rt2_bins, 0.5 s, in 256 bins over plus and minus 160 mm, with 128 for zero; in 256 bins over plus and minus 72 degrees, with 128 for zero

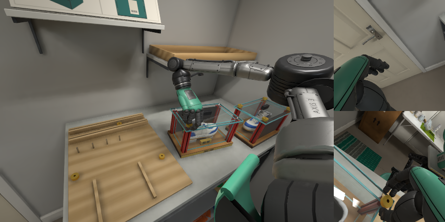R 375 -436 177, 0 -1 -100, -98 19 0, 28, tips 15 25 124, 24 68 126, 6 68 125, -10 40 66, -21 39 60. L 445 285 371, 0 1 -100, -100 0 0, 96, tips 15 12 123, 21 -106 124, 4 -106 125, -13 -107 122, -28 -104 102. Base. Head -42 26. Camera 129 -62 489, 61 -60 -52, -66 -75 9

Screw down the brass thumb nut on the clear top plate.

0 129 128 127 129 128 119 245 129 135 127 127 123 127 128 124 127 128 128 128 128 128 128 128 128 128 128 128 128 0 128 128 128 128 128 128 128 128 128 128 128 128 128 128 128 128 128 128 128 128
